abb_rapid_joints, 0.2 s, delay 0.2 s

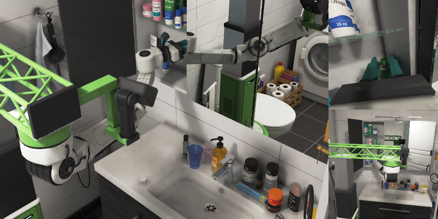R joints -103 73 -42 33 -51 -52 -95, 124 836 550, 30 95 10, 95 -30 0, 32. Torso joints 571. Camera 1279 -477 1344, -60 59 -54, 71 70 -2
MoveAbsJ [-103.2,72.7,-42.1,33.0,-51.1,-51.7,-95.3], vmax, fine, tool0;
g_MoveTo 32.4;
Set_torso [571.3];

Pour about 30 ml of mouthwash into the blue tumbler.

MoveAbsJ [-103.6,74.3,-42.8,29.0,-51.3,-49.8,-93.0], vmax, fine, tool0;
g_MoveTo 0.2;
